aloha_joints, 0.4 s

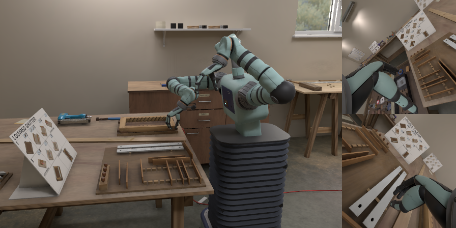R joints 95 29 -75 116 91 -120 142, 435 42 929, 1 0 -100, 100 5 1, 13, tips 12 26 104, 20 52 106, 5 52 106. L joints 151 117 -91 127 146 -131 105, 342 375 1200, 0 0 -100, -94 -34 1, 81, tips 13 10 103, 18 -89 104, 3 -90 105. Torso joints 199. Base. Camera 657 1542 1441, -13 -95 -28, -99 14 0
[2.644, 2.042, -1.587, 2.222, 2.547, -2.293, 1.829, 1.00, 0.013, 0.010, 0.103, 0.018, -0.089, 0.104, 0.003, -0.090, 0.105, 1.659, 0.514, -1.309, 2.032, 1.593, -2.086, 2.482, 0.16, 0.012, 0.026, 0.104, 0.020, 0.052, 0.106, 0.005, 0.052, 0.106, 0.199, 0.000, 0.000, 0.000]

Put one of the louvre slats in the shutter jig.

[2.643, 2.037, -1.587, 2.223, 2.547, -2.291, 1.833, 1.00, 0.013, 0.010, 0.103, 0.018, -0.089, 0.104, 0.003, -0.090, 0.105, 1.766, 0.214, -1.422, 1.904, 1.642, -2.121, 2.713, 0.16, 0.013, 0.026, 0.104, 0.020, 0.052, 0.106, 0.005, 0.052, 0.106, 0.199, 0.000, 0.000, 0.000]
